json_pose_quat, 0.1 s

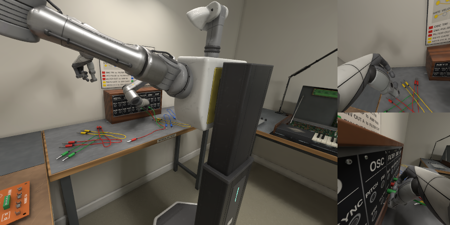R 648 -23 80, 53 -20 -83, -1 -97 23, 0, tips 18 40 122, 19 62 123, 7 49 68, -11 46 60. L 500 376 335, 13 -23 -96, -88 -47 0, 5, tips 17 -35 122, 19 -66 123, 7 -47 80, -11 -43 71. Base. Camera -349 582 451, 71 -63 -32, -65 -76 6
{"right": {"position": [0.648, -0.023, 0.080], "rotation": [0.112, 0.955, 0.028, 0.273], "gripper": 0.000, "thumb": [0.018, 0.040, 0.122], "index": [0.019, 0.062, 0.123], "middle": [0.007, 0.049, 0.068], "ring": [-0.011, 0.046, 0.060]}, "left": {"position": [0.500, 0.376, 0.335], "rotation": [0.067, 0.849, -0.511, 0.115], "gripper": 0.005, "thumb": [0.017, -0.035, 0.122], "index": [0.019, -0.066, 0.123], "middle": [0.007, -0.047, 0.080], "ring": [-0.011, -0.043, 0.071]}, "base": [0.000, 0.000, 0.000]}

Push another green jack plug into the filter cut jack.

{"right": {"position": [0.650, -0.023, 0.080], "rotation": [0.112, 0.955, 0.028, 0.272], "thumb": [0.018, 0.039, 0.122], "index": [0.019, 0.061, 0.123], "ring": [-0.011, 0.046, 0.061]}, "left": {"position": [0.502, 0.376, 0.334], "rotation": [0.067, 0.850, -0.511, 0.114], "thumb": [0.018, -0.036, 0.122], "index": [0.019, -0.065, 0.123], "ring": [-0.011, -0.043, 0.070]}}
